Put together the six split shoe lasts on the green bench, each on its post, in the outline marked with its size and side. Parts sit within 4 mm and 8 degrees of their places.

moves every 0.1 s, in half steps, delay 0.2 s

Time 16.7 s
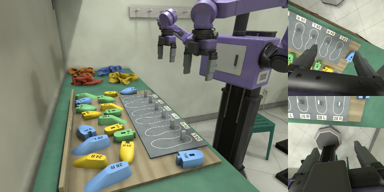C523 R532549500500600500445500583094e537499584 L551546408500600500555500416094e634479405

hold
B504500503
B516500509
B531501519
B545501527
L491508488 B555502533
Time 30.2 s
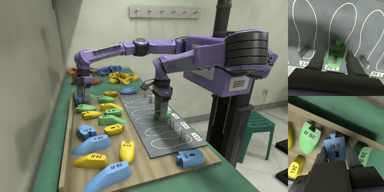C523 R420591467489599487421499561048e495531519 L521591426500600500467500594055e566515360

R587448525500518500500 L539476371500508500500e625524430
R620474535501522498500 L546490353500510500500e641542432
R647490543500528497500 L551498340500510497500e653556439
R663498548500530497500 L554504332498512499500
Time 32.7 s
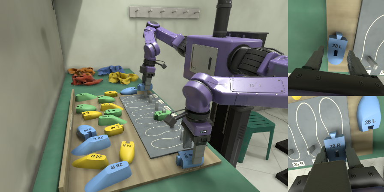C523 R503590492484599495467499595048e513510575 L541599362500600500481500598062e622535344

R500548500e485524491 L500522500
R500550500e485524491 L498512499499500502460
R500546500 L500504500500500500460
R502536501 L500500500500500500460
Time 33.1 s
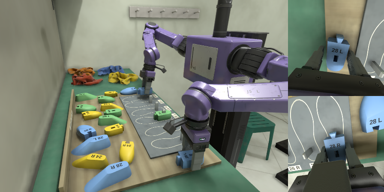C523 R503598492484599495467499594048e511513573 L541604362500600500481500598048e622535344

L500500500500498500490
R501510498 L500500500500498500490
L500500500500500500490
hold
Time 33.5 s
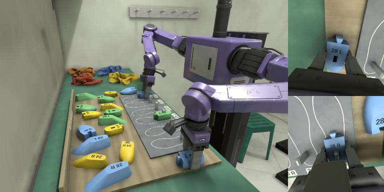C523 R503601492484599495467499594048e510515572 L541604362500600500481500598048e622535344

hold
R500502500
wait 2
R500502500498500499510
hold
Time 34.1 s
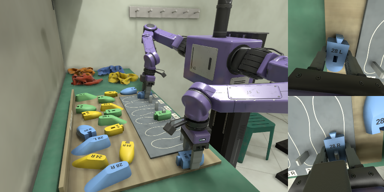C523 R503601492484599495467499594048e510515572 L541604362500600500481500598048e621535344

hold
hold
R500496500 L500496503
R500482500 L499482504
R500462500502500501500 L496462512
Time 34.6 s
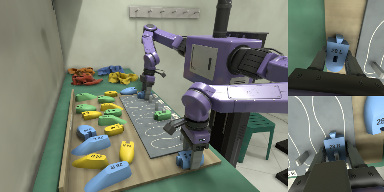C523 R503602492484599495467500594058e510515572 L541604362500600500481500598048e622535344

R496436505503498500500 L488432539500498500500
R491424515502498497509 L479410572500496500500
R473434542503496492500e543506556 L467408614500496500500
R452462572504494485500e549538571 L460420646500494500500
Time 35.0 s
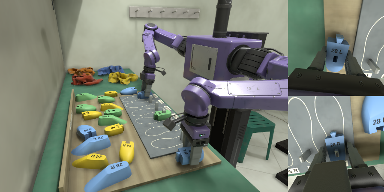C523 R502593492484599496467499594063e513512574 L539595366500600500480500598048e620533344

R433498600505492481500e550562572 L453448668500494500500
R423526612507490478500e545566566 L450474679500494500500e354430518
R433536600508492481500 L449492680501494498500e339434535
R450534578507494485500 L450500682503494500500e330442556
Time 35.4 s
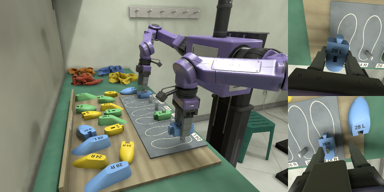C523 R495589503492600497464500593067e521519586 L533585387500600499478500597048e602523344

R470522545 L450502682503494500500e334442574
R484512523 L450502682502492501500e338452592
L450502682e347458609
L449502683503492502500e358472620
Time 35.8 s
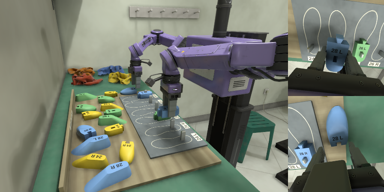C523 R487594514500600499461500592067e524524589 L525585415501600499474501597048e575513355

L451508684e369482636
L449514683503492502500e383494644
L452516676502494501500e400500648
L455516662502494501500e419510640
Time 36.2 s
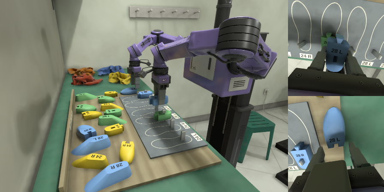C523 R487594515500600500461500592067e524524589 L516586446501600499470501596048e554509375

L465510627
L473506590503496502500
L485502549
R501498498 L493500522
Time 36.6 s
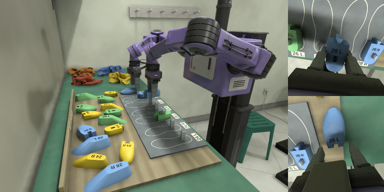C523 R487594515500600500461500592067e524524589 L511588467501600499468501595048e543510395

L497500508
hold
hold
hold
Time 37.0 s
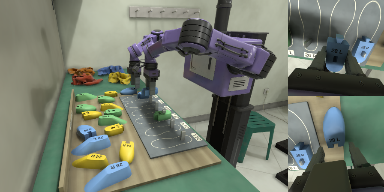C523 R487594515500600500461500592067e524524589 L510588471500600500467500594048e542510397

R500512500 L500504500
R501524498 L502510501
R502542501 L502518501
R502550501 L502524501
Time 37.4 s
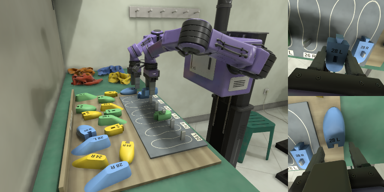C523 R487596515500600500461500592067e523524589 L510588472500600500467500594048e542511397

R500546500 L500534500
R501536498 L500544500
R501522498 L500550500
R500514500500500500460 L500552500e489532504
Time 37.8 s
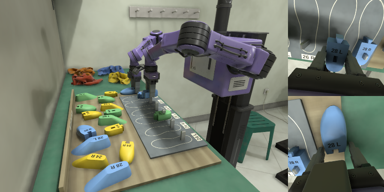C523 R487603515500600500461500592067e522525588 L510593472500600500467500594048e541513398

R500504500500500500460 L500544500e491528505
R500500500500500500460 L500536500e493524502
Le496514502
hold
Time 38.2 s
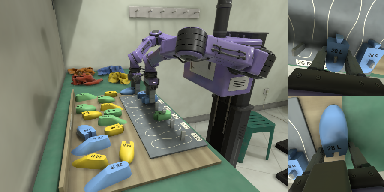C523 R487604515500600500461500592066e521525588 L510601472500600500467500594048e540517399

R500500500500500500460
R500500500500500500490
R500500500500500500490
R500500500500500500490
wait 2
L500502500498500499511
hold
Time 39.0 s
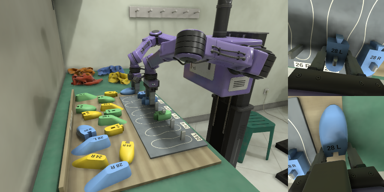C523 R487604515500600500461500592054e521525588 L510602472500600500467500594048e539518399

hold
hold
L500492500
L500474500502500501500
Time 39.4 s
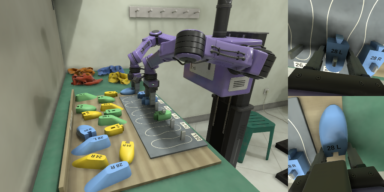C523 R487604515500600500461500592054e521525588 L510602472500600500467501594059e539518399

L498452499
L496428495
R500492500 L487422477499498502500
R501478496 L476428453499496502500e522468462
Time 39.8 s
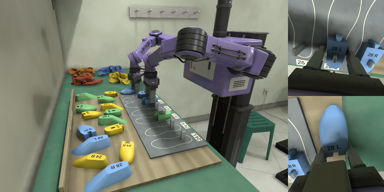C523 R487604515500600500461500592054e521525588 L510596472500600500467500594059e540514398

R505456481 L456448420498494506500e526482444
R514434455 L439470387497490508500e528498428
R523426422500502500500 L424486363495488509495e533506422
R534434387500504500500 L418496348495486509500e533514422
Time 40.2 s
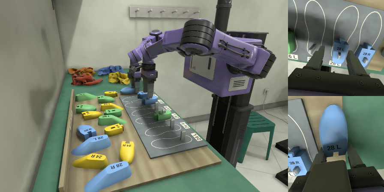C523 R488599513500600500461500592054e521523587 L504587462497600499464500593059e544510391

R542456361501506498500e429424386 L416504344495486509500
R547482344500508500500e424430360 L415516343495486509500
R549500343500508500500e430446349 L416528341494486511500
R547508349e441460351 L414542340494486511500
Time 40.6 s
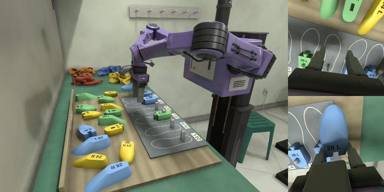C523 R494591491500600501464499593054e511511572 L489587435492600497456500590054e549513379

R541508372497506500500e459474370 L418544345494486511500
R532504403e475484405 L422538356494486511500
R521502438 L435526379494488508500
L450512411495492506500
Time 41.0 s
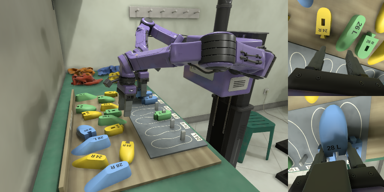C523 R500592471500600501467499594054e503505550 L476594411488599493450500587054e552520372

L469504445496494505500
L484500472
hold
hold
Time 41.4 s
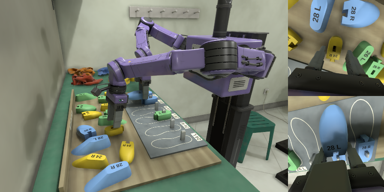C523 R501592469500600500467500594054e502505546 L471595402486599491447500585054e552522371

hold
hold
R500504500 L502512501
R499510502 L504524501
R499518502 L504536501
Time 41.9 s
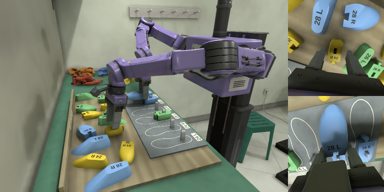C523 R501592469500600500467500594054e502505546 L471595401485598491447500585054e552522371

R499524502 L503540500
R500526500 L501536498
R500526500 L500530500
R500518500 L500520500
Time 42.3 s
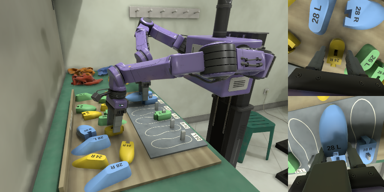C523 R501596469500600500467500594054e502506546 L471601401485599491447500585054e552525371

hold
hold
hold
L500500500500500500460
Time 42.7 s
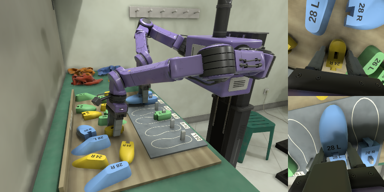C523 R501598469500600500467500594054e501507545 L471603401485598491447500585054e552526371

L500500500500500500460
L500498500500500500460
L500498500500500500490
L500498500500498500490
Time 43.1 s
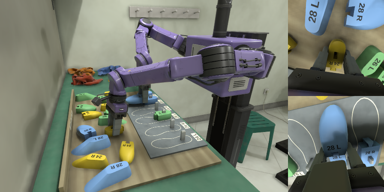C523 R501598469500600500467500594054e501507545 L471603401486599491447500585041e551526371

L500498500500500500490
hold
L502500501500500500500
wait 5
R503506500
R503514500
R503524500e492516494
R503530500
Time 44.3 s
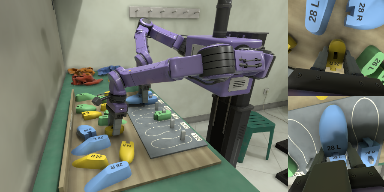C523 R501598469500600500467500594054e501507545 L471603401486599491446500584041e551525371

R503528500
R500520500
R500512500
hold
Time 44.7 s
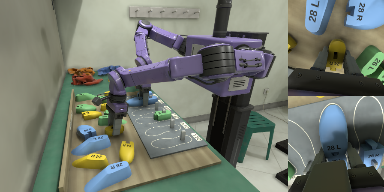C523 R501602469500600500467500594054e500510544 L471603401486599491447500584041e551525371

R500506500 L498500499
R500502500
R500500500
hold
